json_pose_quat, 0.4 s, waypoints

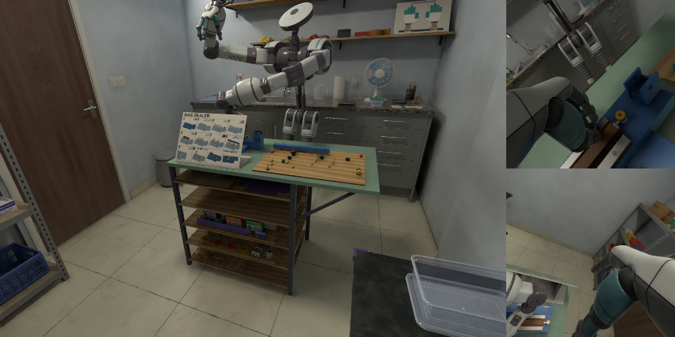R 650 -220 1494, 0 0 -100, 100 0 0, 119, tips 21 -14 152, 30 130 154, 6 130 155. L 606 -80 918, 0 -2 -100, 100 -1 0, 13, tips 23 -41 153, 34 -75 155, 8 -74 154. Base. Camera 1834 1044 1395, -70 -58 -41, -63 78 -4
{"right": {"position": [0.650, -0.220, 1.494], "rotation": [0.000, -0.707, -0.708, 0.000], "gripper": 0.119, "thumb": [0.021, -0.014, 0.152], "index": [0.030, 0.130, 0.154], "middle": [0.006, 0.130, 0.155]}, "left": {"position": [0.606, -0.080, 0.918], "rotation": [0.007, 0.709, 0.705, -0.004], "gripper": 0.013, "thumb": [0.023, -0.041, 0.153], "index": [0.034, -0.075, 0.155], "middle": [0.008, -0.074, 0.154]}, "base": [0.000, 0.000, 0.000]}

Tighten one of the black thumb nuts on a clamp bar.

{"right": {"position": [0.650, -0.221, 1.494], "rotation": [0.000, -0.707, -0.708, -0.001]}, "left": {"position": [0.606, -0.082, 0.916], "rotation": [0.000, 0.934, 0.358, 0.002], "gripper": 0.001, "thumb": [0.021, -0.047, 0.151], "index": [0.033, -0.073, 0.154], "middle": [0.009, -0.074, 0.154]}}
